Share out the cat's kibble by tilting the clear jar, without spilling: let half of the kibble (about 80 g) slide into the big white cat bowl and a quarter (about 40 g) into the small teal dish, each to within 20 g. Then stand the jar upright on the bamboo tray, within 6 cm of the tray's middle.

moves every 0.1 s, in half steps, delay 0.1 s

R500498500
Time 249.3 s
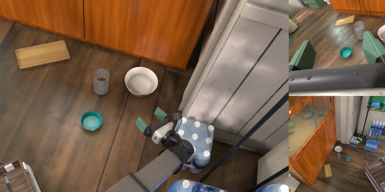C558 R540774396435508576574528561094e557756344

R496502506500500498500
R493508519500498496500
R487518539497498492500
R480530560497496488500
R473540574495494486500
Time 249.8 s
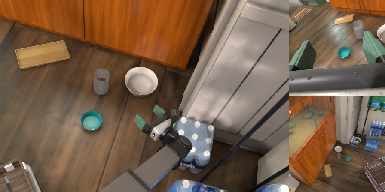C558 R538777402435511575575526561094e557757348

R472546582495494484500
R468548587495494484500
R466546587495494484500
R466546587495494482500
R464546585495494482500
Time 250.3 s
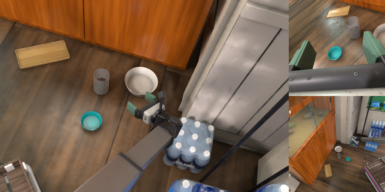C558 R531789423433523570574518565094e552763370

R462546583495494484500
R458546583495494484500
R456544583497494484500
R456544581497494482500
R454544582495494484500
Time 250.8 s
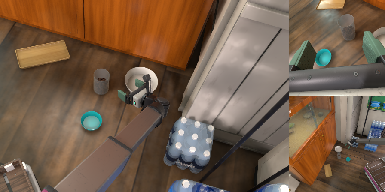C558 R520803448433537565572510569094e542771397

R452544580495494484500
R452542580495496484500
R448540578495496484500
R450540576495494484500
R451536572497494484500
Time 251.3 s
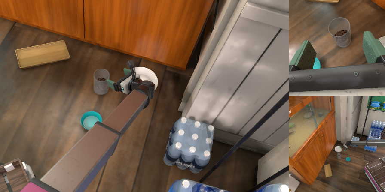C558 R507814468436549559570503572094e530777419

R460528557497496488500
R471518538497498492500
R484508521
R493502509500498498500
hold
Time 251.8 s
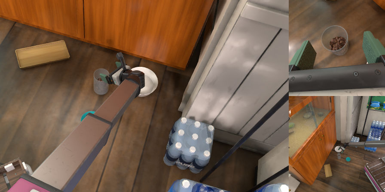C558 R501820477438554557568500573094e523780430

hold
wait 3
R502494500
R502492500
hold
hold
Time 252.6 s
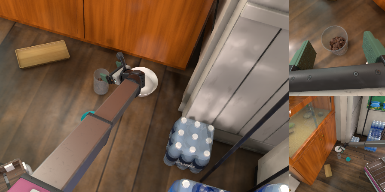C558 R501819477438554557568500574094e524779430

R498498500
R492504499
R484512499500496500500
R476526502500494500500
R470540506500494500500
R469554510500496500500
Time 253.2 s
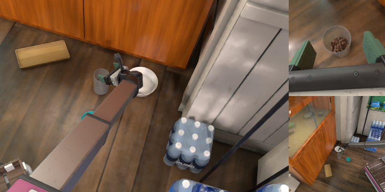C558 R497824478436554555565500576094e521784431

R471560514
R477558516
R481550513
R487542511
R490534507
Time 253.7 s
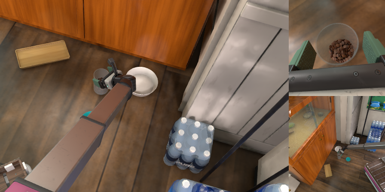C558 R491839481436554554565500576094e516798435

R494522504
R496512502
hold
hold
hold
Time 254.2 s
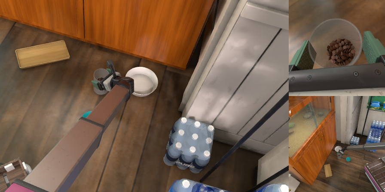C558 R490843482436554554565500576094e515802436

hold
R500496500500500498460
R500498500500500498460
R500498500500500500460
R500498500500500500460
R500498500500500500490
R500498500500500500490
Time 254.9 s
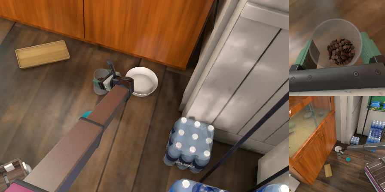C558 R490843482436554554565500576079e515801436

R500496500500500500490
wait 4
R500488500
R502476500
R508460501498498498500
R518452501495494492500
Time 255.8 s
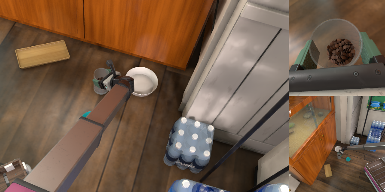C558 R490841482436554554565500576079e515800436

R534454501489490485500
R550462502484486479500
R563470505482484473500
R567474505482482471500
R569474507482482469500
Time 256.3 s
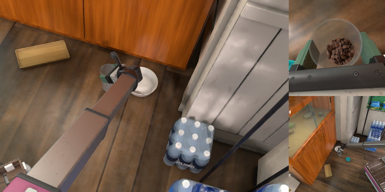C558 R502831483441571539556500583079e525782444

R567478507482482469500
R565482507484482467500
R565484507486482467500
R565490509486480467500
R563496511486480467500
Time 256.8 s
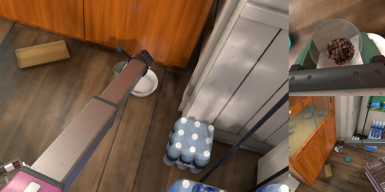C558 R517827484457588521543500590079e531772453

R561504512487482465500
R561510510489482465500
R559512512491482465500
R559514512491480465500
R557514512491480465500
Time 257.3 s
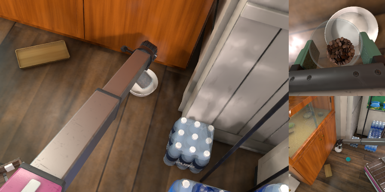C558 R535829487486599504526500597079e534770464

R557516512493482464500
R555518512495482462500
R553522512495482462500
R551524510497482462500
R549526510497482464500
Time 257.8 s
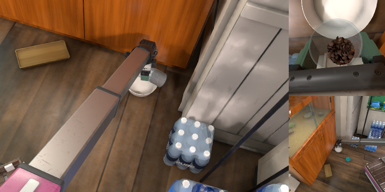C558 R548834489514599499511500599079e534774468

R541524507499484462500
R531522508499486462500
R514514503501490460500
R500506502501496460500
R490504499501500460500
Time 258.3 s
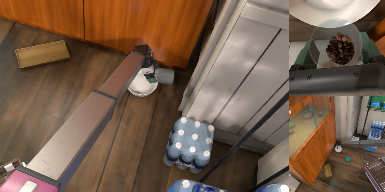C558 R558841491548588501498500600079e526786469

R488504499501500462500
R490502499502500470500
R494498500501500482500
R496496502499500490500
R498496500
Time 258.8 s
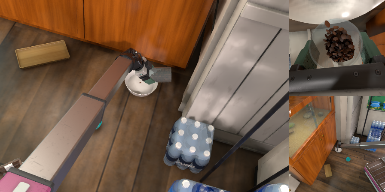C558 R556842491568573501499500600079e516793469

hold
hold
hold
hold
R500496500
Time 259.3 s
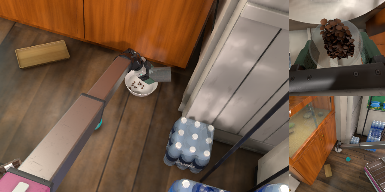C558 R556842491569572501498500600079e516794469

hold
hold
hold
hold
hold
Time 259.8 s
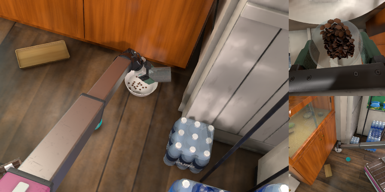C558 R556842491569572501498500600079e516794469

hold
hold
hold
R496492500501500488500
R490490501501500480500
R474494500501500482500
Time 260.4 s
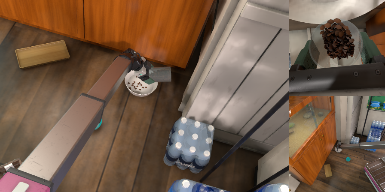C558 R555842491572569501498500600079e513795470

R468498498
R490496499
R518492501
R508494499
R482498499
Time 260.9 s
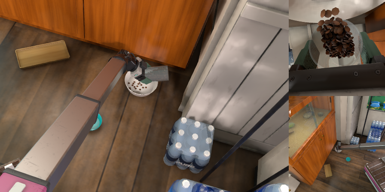C558 R554841491576565501499500600079e511796469

R492496499
R518492501
R508494501
R480500501
R492498499
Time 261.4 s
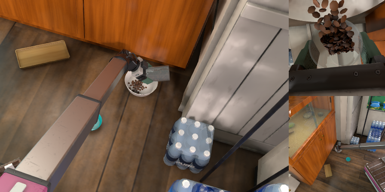C558 R552842491576565501498500600079e509797469

R518492499
R508494499
R480498501
R492496501
R522492500
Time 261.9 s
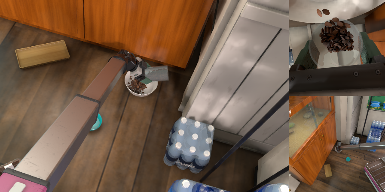C558 R551842491576565501498500600079e509797469

R528492500500500500500
hold
hold
hold
R500496500
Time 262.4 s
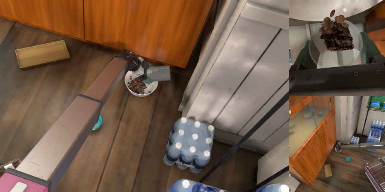C558 R555841491576566501498500600079e512796469

hold
hold
hold
hold
hold
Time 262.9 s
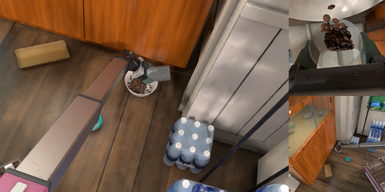C558 R555841491576565501499500600079e512796469

hold
hold
hold
hold
hold
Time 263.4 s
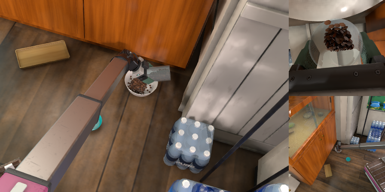C558 R555841491576565501499500600079e512796469

R480498499
R468500498
R488498499
R518494501
R508494501
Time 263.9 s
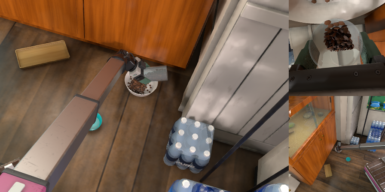C558 R552842491576565501499500600079e511796469

R480498499
R492496499
R522492500
R528492502
hold
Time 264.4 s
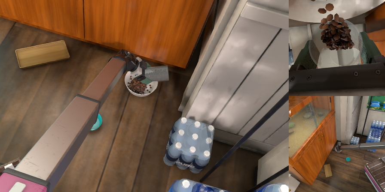C558 R554841491576565501499500600079e512796469

hold
hold
R500496500
hold
hold
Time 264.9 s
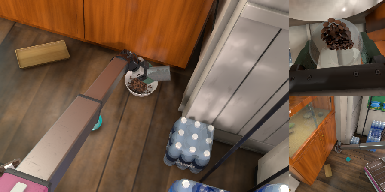C558 R555841491576565501498500600079e512796469

hold
hold
hold
hold
hold
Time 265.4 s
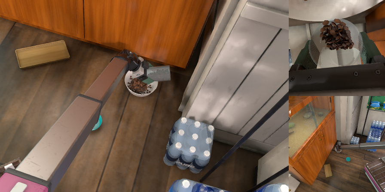C558 R555841491576565501499500600079e512796469

hold
R480498499
R468500498
R488498499
R522492500
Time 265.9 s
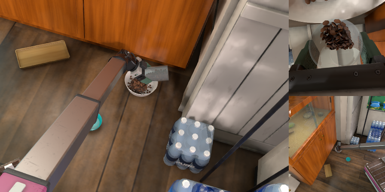C558 R551842491576565501498500600079e509797469

R526490502
hold
R500496500
hold
hold
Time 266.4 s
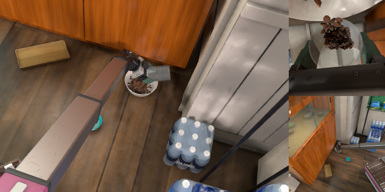C558 R555841491576565501498500600079e512796469

hold
hold
hold
hold
hold
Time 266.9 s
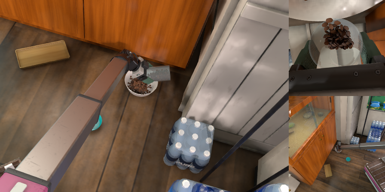C558 R555841491576565501498500600079e512796469

hold
hold
hold
hold
R502496498500500504500
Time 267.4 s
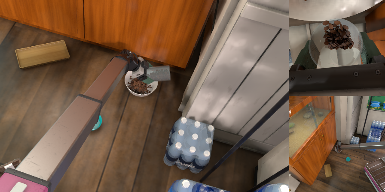C558 R555841491576565501498500600079e512796469

R502498496501502512500
R502498494500504522500
R499500490500506530500
R499500484501508534500
R492500479500510532500
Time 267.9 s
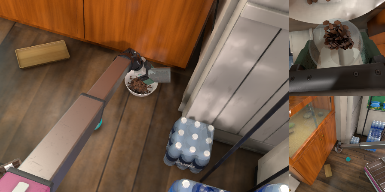C558 R555842490566576500501500600079e517792469

R479498465500518526500
R464496453501526520500
R451496439503534512500
R443494430503538508500
R440494426500540504500
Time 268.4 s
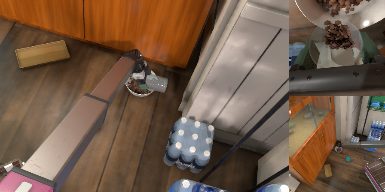C558 R547842478546588490523500597079e517786461

R438494426500538504500
R436498427502538504500
R434498427502538506500
R434498427502540504500
R435496429502540504500
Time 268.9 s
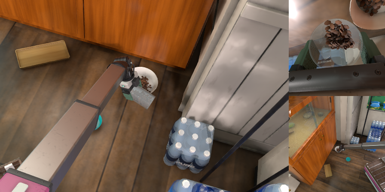C558 R530842459535591477555500584079e506785448

R435494429500540502500
R433492429498538500500
R431494431498538496500
R429494431498540496500
R431494431496540496500
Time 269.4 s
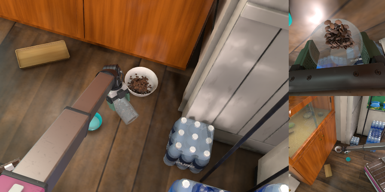C558 R513842441526591466581499559079e494784436

R431492433494540498500
R429492435494538498500
R429492437496538498500
R433494439494536496500
R438494444490534497500
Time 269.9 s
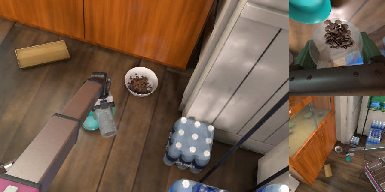C558 R496841426515589457595500531079e485783427

R451494460482528497500
R464494477474520496500
R479496494468512496500
R486496501468506496500
R492496503474504498500
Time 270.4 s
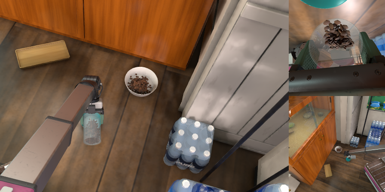C558 R484840417506578437600500509079e478789428

R496496502482502497500
R498498502490502499500
hold
hold
R500496500
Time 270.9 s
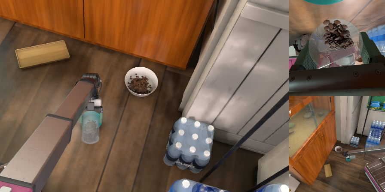C558 R484841417505570429600500507079e478792432

hold
hold
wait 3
R500494502488500499500
R499492510480500499500
R498496526484500499500
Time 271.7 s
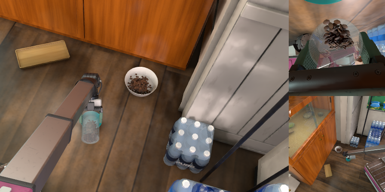C558 R484840417505568427600500507079e478792433

R496500532
R499498508
R501494480
R501496492
R499500518
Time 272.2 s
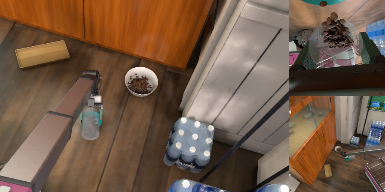C558 R483840419506563423600500507079e477795437

R499498510
R501494482
R499496492
R499500518
R499498508
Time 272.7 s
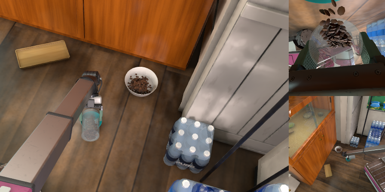C558 R483840421506563423600500507079e477795439

R502492478
R502492472
hold
hold
hold
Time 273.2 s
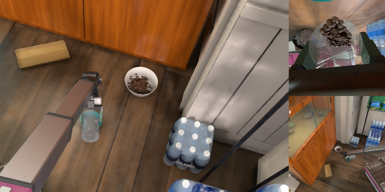C558 R483840418506563423600500507079e478794436

hold
hold
hold
hold
hold
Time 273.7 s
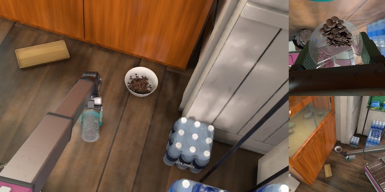C558 R483840418506563423600500507079e478794436

hold
R498498500
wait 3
R499500520
R498502532
R499498512
R501494480
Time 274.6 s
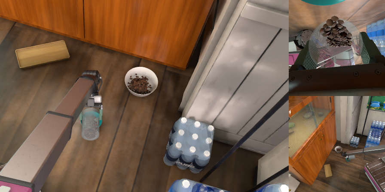C558 R483841422506563423600500507079e477795439

R499496490
R497500518
R499498510
R503494482
R501496490
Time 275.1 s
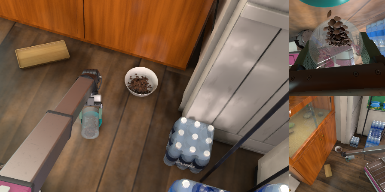C558 R483840421506563422600500507079e477795438

R499500518
R499498510
R501494482
R499494490
R499500518
